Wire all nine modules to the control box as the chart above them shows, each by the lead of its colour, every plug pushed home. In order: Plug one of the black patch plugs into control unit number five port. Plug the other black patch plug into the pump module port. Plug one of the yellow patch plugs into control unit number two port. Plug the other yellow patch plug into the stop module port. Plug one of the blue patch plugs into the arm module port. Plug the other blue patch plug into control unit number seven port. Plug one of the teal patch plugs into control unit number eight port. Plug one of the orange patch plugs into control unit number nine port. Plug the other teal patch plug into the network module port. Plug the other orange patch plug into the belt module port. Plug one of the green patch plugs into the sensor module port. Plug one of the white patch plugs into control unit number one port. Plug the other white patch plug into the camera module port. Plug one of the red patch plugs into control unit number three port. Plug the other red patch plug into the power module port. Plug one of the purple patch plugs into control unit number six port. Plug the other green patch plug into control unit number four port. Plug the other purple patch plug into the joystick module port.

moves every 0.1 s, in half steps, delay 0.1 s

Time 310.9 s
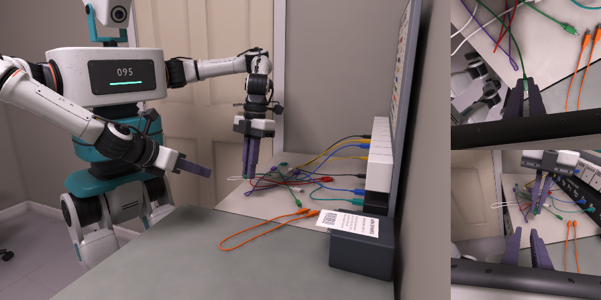C516 R483567435563550559568500427019e383487379 L511578453488599490563500422010e528496532

L453500519499470502500
L463506517502476501500
L473506513500482500500
L486504507500490500500
hold
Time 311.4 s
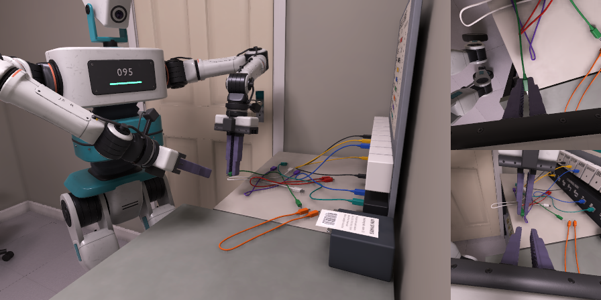C516 R483567435563550559568500427019e383487379 L501578457490599486579499439010e528495537

hold
L500500500
L498502499
L498522490503500499500
L496542479506500496500e501504451
L496552472507500494500e499504439
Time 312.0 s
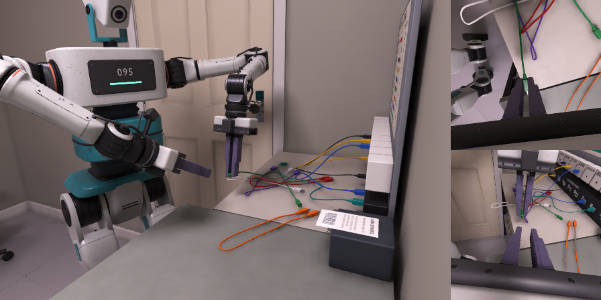C516 R483567435563550559568500427019e383487379 L500580457490599487579500439010e528496535

L496550472505500493500e497514440
L498544480504500495500
L498536484
L498532488
L499530491501500498516
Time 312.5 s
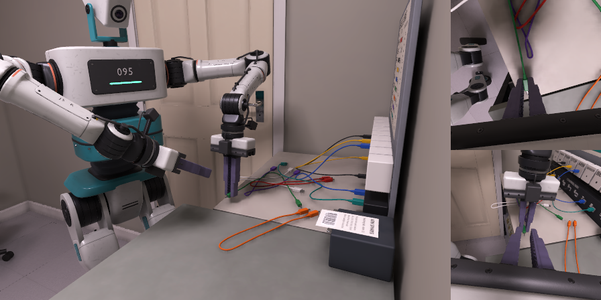C516 R483567435563550559568500427019e383487378 L499594450494600492579500439010e528500521

L500518494
hold
L500500500
hold
hold
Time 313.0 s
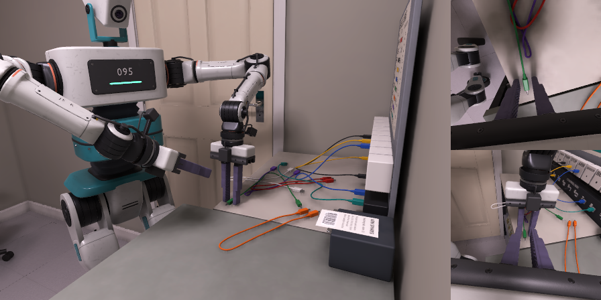C516 R483567435563550559568500427019e383487378 L499597449495600493579500439026e527501519

hold
hold
L504474502499502502500
L507450503499504502500
L509446504499504502500
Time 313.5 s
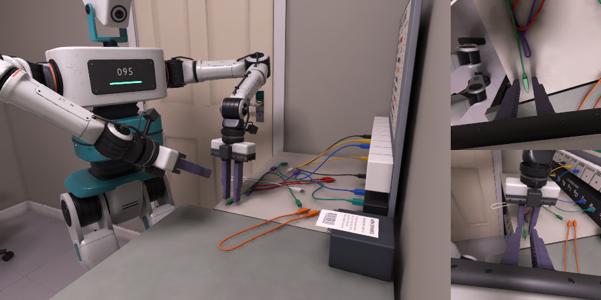C516 R483567435563550559568500427019e383487378 L500593449494600492579500438026e528500520

L507456503499504502500e500478515
L504474502e500482511
hold
L500500500
hold
R496500498 L504500502501502498500
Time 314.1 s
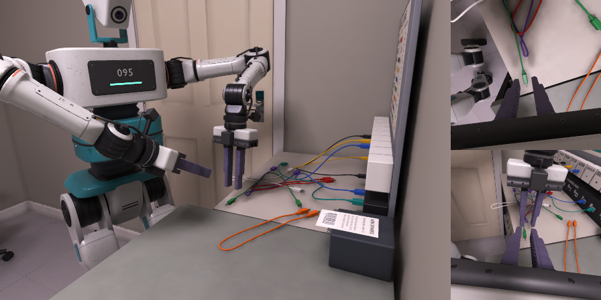C516 R483567435563550559568500427019e383487379 L501585450493599492577500437026e528496524

R477494493500502500500 L523498512504508495500
R455488483499506502500 L546496524506514490495
R444486479497506501500 L564494533511520485500
R442484478497506501500 L576494541514526482493
R440484477498506504500 L584494544515526480500e499482517
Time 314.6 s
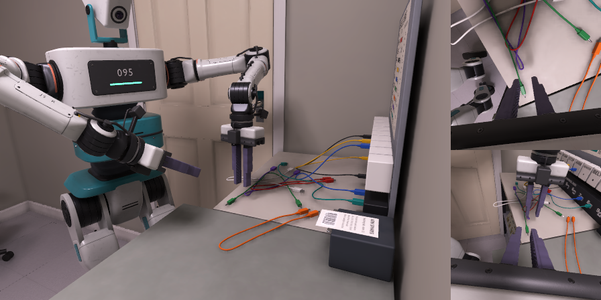C516 R474565432565551556566499424019e373485377 L510584454500600497570498429026e528495526

R440486477498506504500 L584494544516526478500
R440486477499508502500 L584492542516526478497
R440486477499508502500e419496507 L584494542515526480494
R442484478498506504500e406516508 L581494540515528480500
R442484478498504504500e400530512 L575496538515526480500
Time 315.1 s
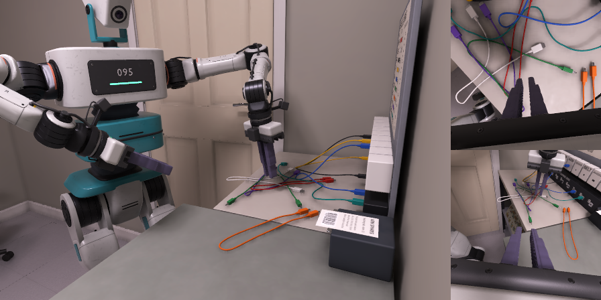C516 R456560425569553550559499419019e347481379 L536583467521597509547498412013e528492532

R446486478499506502500e406534517 L574508535512522481500
R454490481499506502500e420532521 L574520535510516482500
R472496488e455520514 L561530530506512485500
Re488508504 L545530521504508486500e502528512
L524518510e502526510
